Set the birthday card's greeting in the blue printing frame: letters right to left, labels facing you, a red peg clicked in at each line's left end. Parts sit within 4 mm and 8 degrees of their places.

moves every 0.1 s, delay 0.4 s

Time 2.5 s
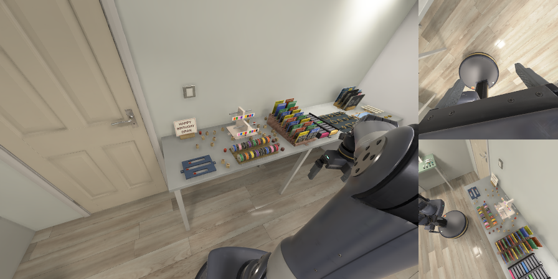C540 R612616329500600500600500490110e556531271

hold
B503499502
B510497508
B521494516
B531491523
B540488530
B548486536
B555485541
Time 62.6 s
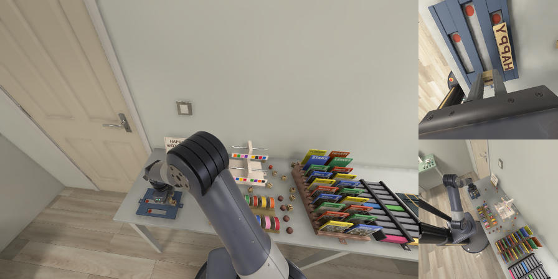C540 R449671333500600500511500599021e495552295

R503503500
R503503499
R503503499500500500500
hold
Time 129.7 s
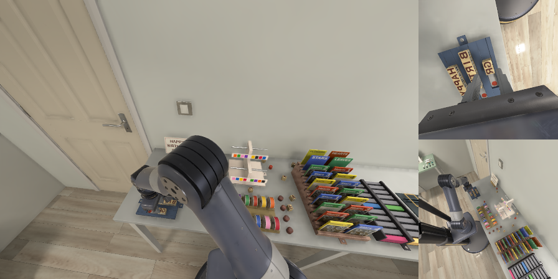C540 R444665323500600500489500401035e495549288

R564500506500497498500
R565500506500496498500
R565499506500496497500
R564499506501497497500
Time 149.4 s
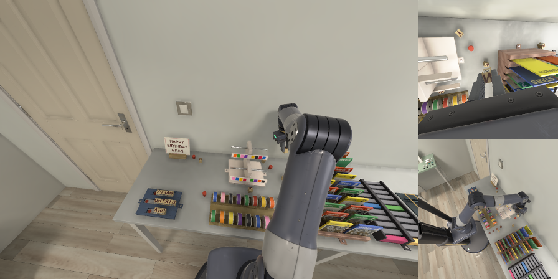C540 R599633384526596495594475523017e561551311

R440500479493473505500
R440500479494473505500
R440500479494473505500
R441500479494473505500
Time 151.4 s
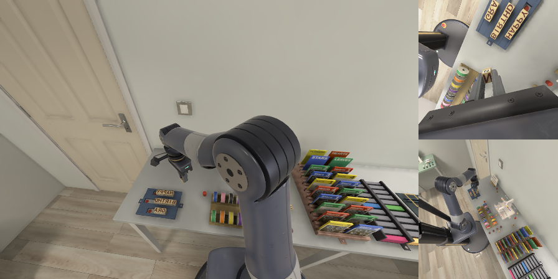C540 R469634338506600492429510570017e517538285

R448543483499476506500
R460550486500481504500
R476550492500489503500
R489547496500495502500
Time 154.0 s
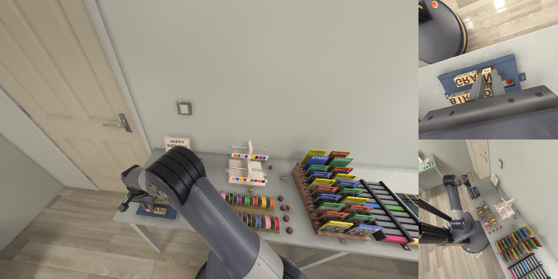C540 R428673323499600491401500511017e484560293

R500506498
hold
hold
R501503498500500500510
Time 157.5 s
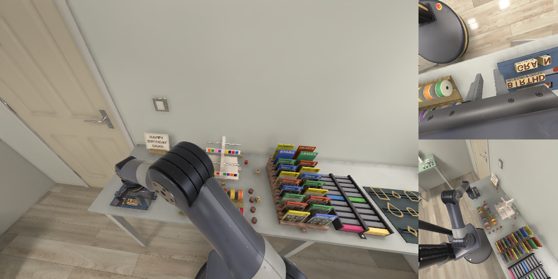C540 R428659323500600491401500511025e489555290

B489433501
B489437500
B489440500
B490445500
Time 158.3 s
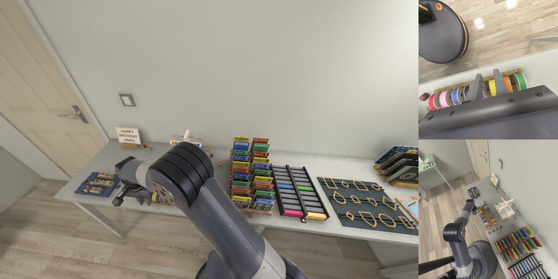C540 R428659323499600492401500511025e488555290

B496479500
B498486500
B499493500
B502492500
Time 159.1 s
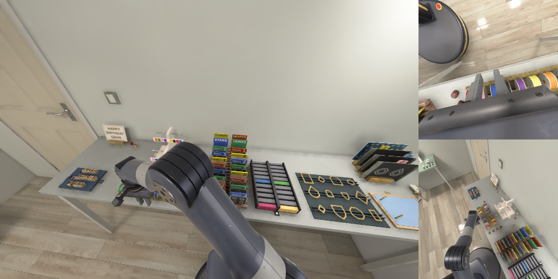C540 R427659323499600492401500511025e488555290

B513446500
B513450501
B511458500
B507470500
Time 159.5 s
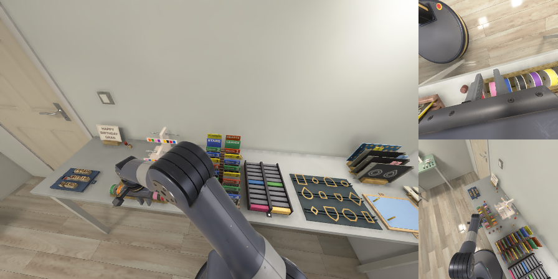C540 R428659323500600492401500511025e489555290

B503485500
hold
hold
hold
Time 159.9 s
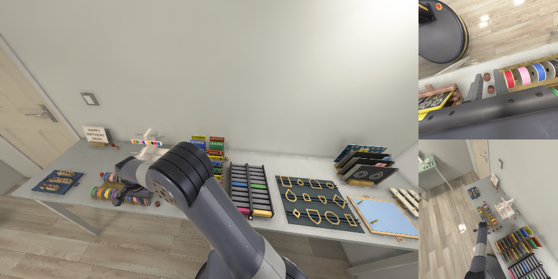C540 R427659323499600492401500511025e488555290

hold
R502495500500500500511
R501489500
R500475500
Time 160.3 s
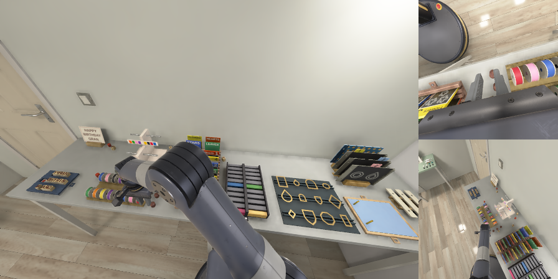C540 R428660323499600492401500511025e488555290

R501462500
R502452500
R505448502500501501500
R514446511500504502500
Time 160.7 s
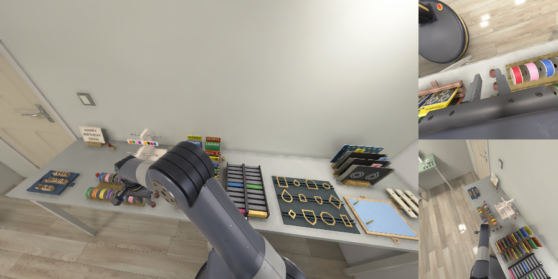C540 R428658323500600491401501511035e489554290

R526448521500507502500
R538452532500510503500
R546459538499512504500
R550473540499513504500
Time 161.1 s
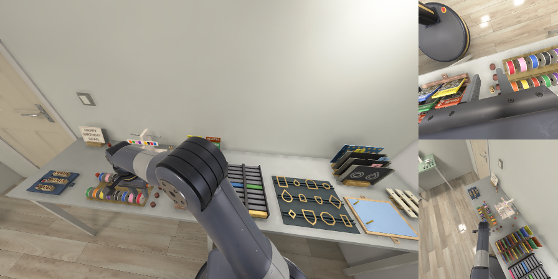C540 R428638324499600492401500511036e495548286

R550487540499513504500
R549495540499513504500
R550498541499513505500
R550499540498513505500
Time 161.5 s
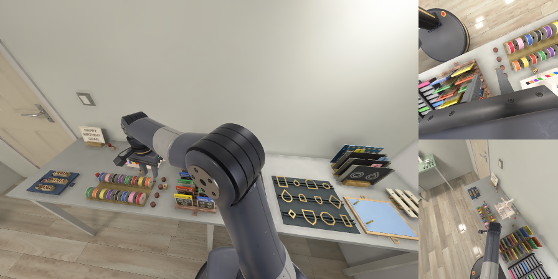C540 R443618337493599492403495525036e509541286

R550499540498513504500
R550500541498513504500
R549499540498513504500
R550499540497513504500
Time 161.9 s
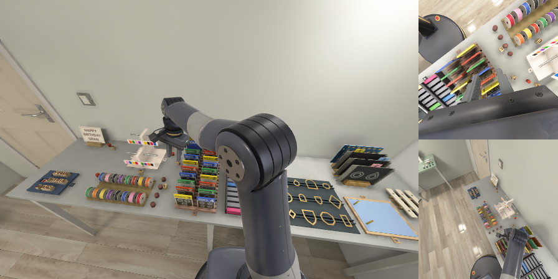C540 R464614355484598492411489544036e519539290

R550499540497513505500
R550500541497513505500
R549500540497513504500
R549501540496513504500
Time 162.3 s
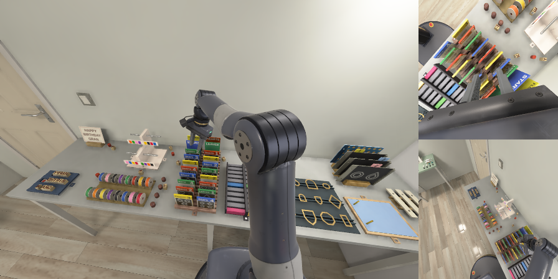C540 R486614373476597492422485561036e527541299

R549504540496512505500
R545516537497511504500
R540529531497510503500
R526541520498507503500
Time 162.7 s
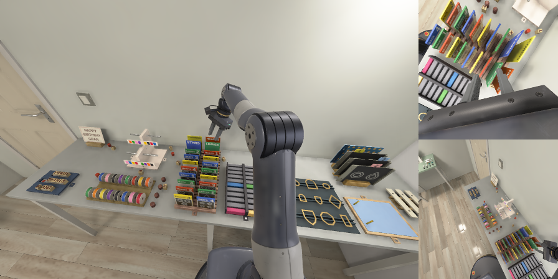C540 R507614391468594493437484576036e536549312

R513548510499504502500
R505551503
R502552500
R500552499
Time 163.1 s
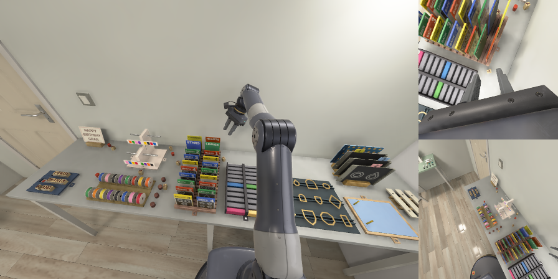C540 R526621407461592493451486586036e545564327

R500551499
R500547499
R500542498
R500528499
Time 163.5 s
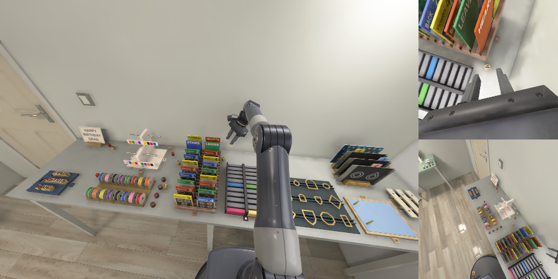C540 R530643410459591493455486588036e548571332

R501514499
R501504499
hold
hold
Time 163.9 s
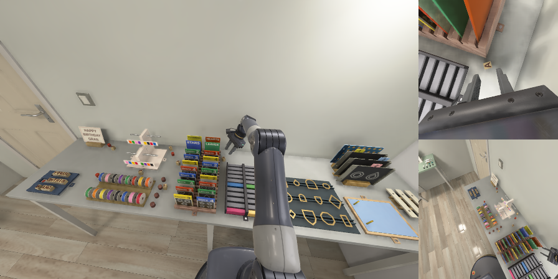C540 R530664410459591493455486588036e548578336

R500499499
hold
R499499499
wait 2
R500499499
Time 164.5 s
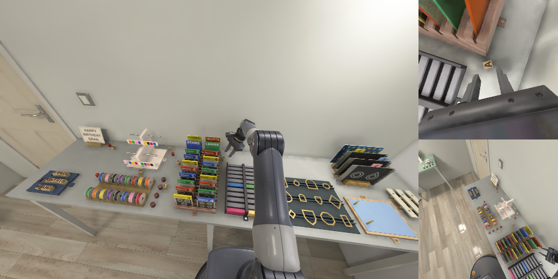C540 R530668410459591494455486588036e548580337

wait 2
R494507498500499500500
R489516497
R487521497500499500500
R489520497
R493515498
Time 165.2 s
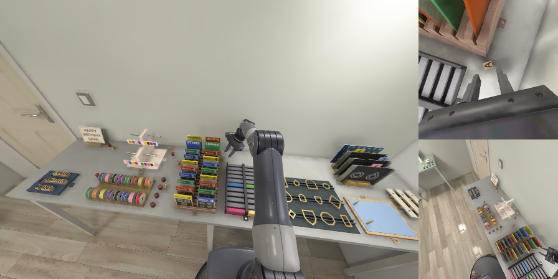C540 R529668410459591494455486588036e548580337

R496509498
R498504499
hold
hold
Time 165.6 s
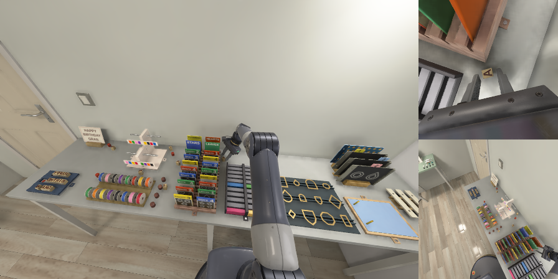C540 R524676409459591493453486587036e545583338

hold
R500498499500500500464
hold
hold
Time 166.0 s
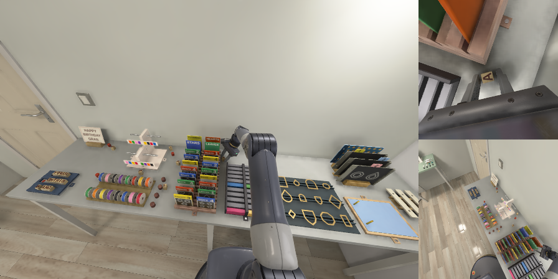C540 R523679409459591493453486587036e545585339

hold
hold
hold
R501499499
R502497499500501499500
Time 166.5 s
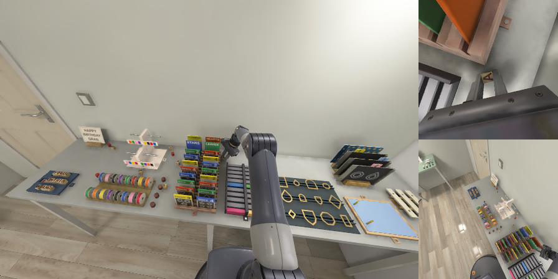C540 R523679409459591493453486587021e545585339

R503491498499503498500
R505484497498506498500
R507477497496509497500
R508472496495511496500
R508468494495514495500
R509464492494517494500
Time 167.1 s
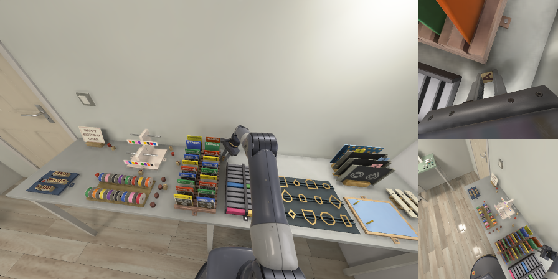C540 R523677409460592493455487588021e545583338

R509461492494518494500
R508461491494519494500
R507460489494521493500
R505460486494522493500
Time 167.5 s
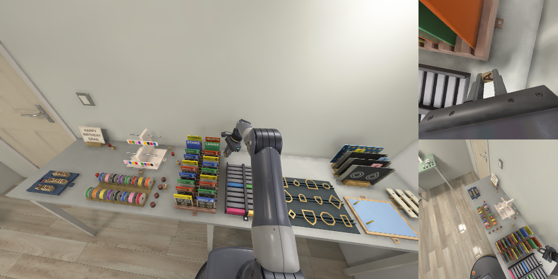C540 R527666407464593493470495595021e545575334

R503460484494522493500
R501461482494523492500
R498463480494523492500
R495465476495524492500
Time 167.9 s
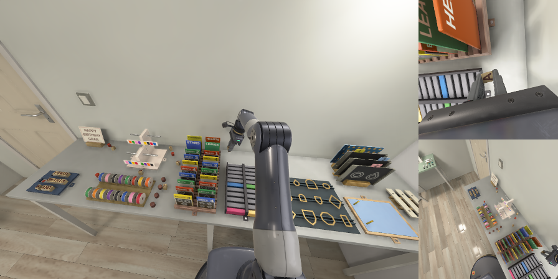C540 R530649404472596494499506600021e544564327

R490468474496524491500
R485470472496524491500
R479474472496525492500
R475479473497525492500
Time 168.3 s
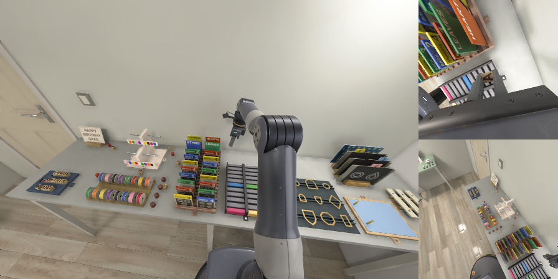C540 R530633396481598494534512593021e542554318

R470483476498525492500
R466485479499526493500
R463489481500526493500
R460492482501527493500
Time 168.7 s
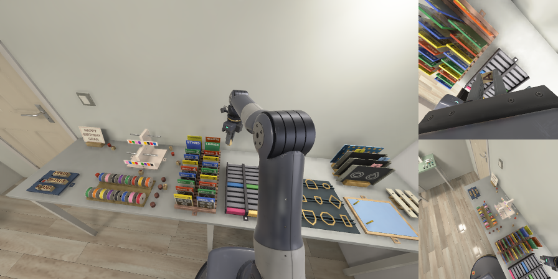C540 R524620385492599494567510574021e537545306

R458495483501528494500
R458498484502528494500
R459503484502528494500
R460507482502529494500
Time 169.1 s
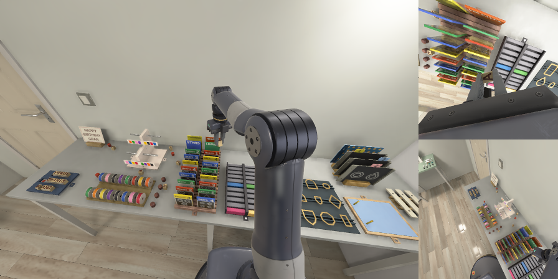C540 R509614376501600494590502543021e530541299

R462511481503529494500
R464513481503528494500
R465516480504527494500
R465519480504527494500
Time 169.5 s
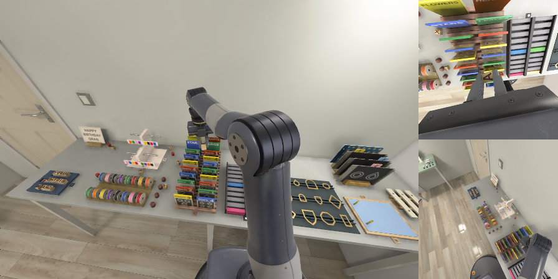C540 R491613369508599494600492503021e522541297

R466520480505526494500
R466521481505525494500
R465522481505524494500
R465523482505523494500
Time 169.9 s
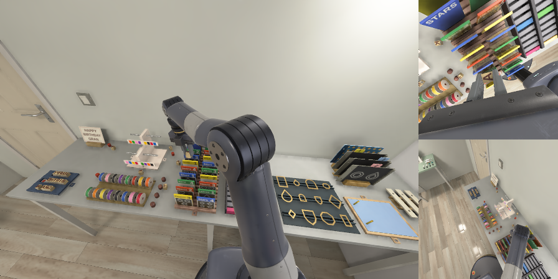C540 R475619360516599494591483461021e513544296

R465523482506522494500
R465523483507522494500
R464524483507522494500
R465525484507521494500
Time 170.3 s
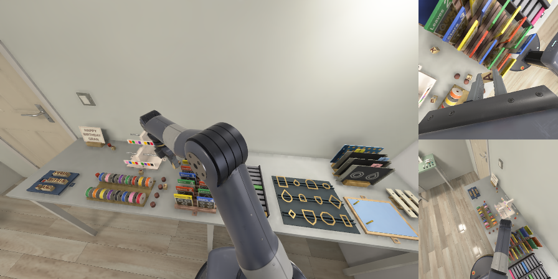C540 R459629352523597493568479430021e502549297

R465526484508522495500
R466526485509523495500
R469525486509522495500
R473524488509520495500
